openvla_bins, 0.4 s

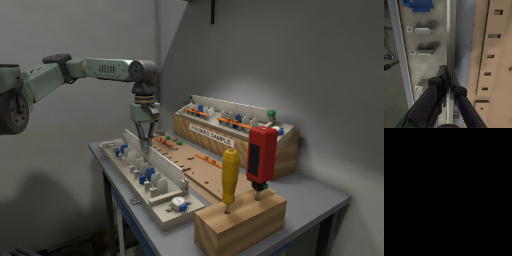R -152 63 766, -1 97 26, 84 -13 53, 3. Base. Camera 339, 1 -97 -26

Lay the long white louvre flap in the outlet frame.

128 134 130 128 128 128 0 128 128 128
